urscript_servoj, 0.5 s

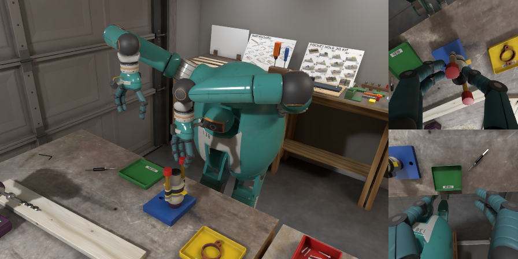R joints 123 80 -85 114 119 -93 151, 384 -222 271, 0 0 -100, -1 -100 0, 79, tips 0 -49 145, 12 48 146, -12 48 147. L joints 121 46 -91 101 -66 79 138, 416 30 184, 0 0 -100, 49 87 0, 30, tips 0 24 146, 12 -23 147, -12 -23 147. Torso joints 472. Base. Camera 1101 511 721, -75 -48 -45, -56 83 4
servoj([2.1471, 1.3946, -1.4912, 1.9963, 2.0748, -1.6262, 2.6285]) # right
rq_move(95) # right
set_thumb([0.000, -0.049, 0.145]) # right
set_index([0.012, 0.048, 0.146]) # right
set_middle([-0.012, 0.048, 0.147]) # right
servoj([2.1161, 0.7941, -1.5851, 1.7698, -1.1598, 1.3762, 2.4026]) # left
rq_move(194) # left
set_thumb([0.000, 0.024, 0.146]) # left
set_index([0.012, -0.023, 0.147]) # left
set_middle([-0.012, -0.023, 0.147]) # left
set_torso([0.472])
set_base([0.000, 0.000, 0.0000])

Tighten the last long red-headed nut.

servoj([2.1463, 1.3944, -1.4917, 1.9963, 2.0745, -1.6255, 2.6283]) # right
rq_move(93) # right
servoj([2.1812, 0.7960, -1.6721, 1.7762, -1.1062, 1.3130, 2.9531]) # left
rq_move(248) # left
set_thumb([0.000, 0.018, 0.145]) # left
set_index([0.012, -0.017, 0.146]) # left
set_middle([-0.012, -0.018, 0.146]) # left
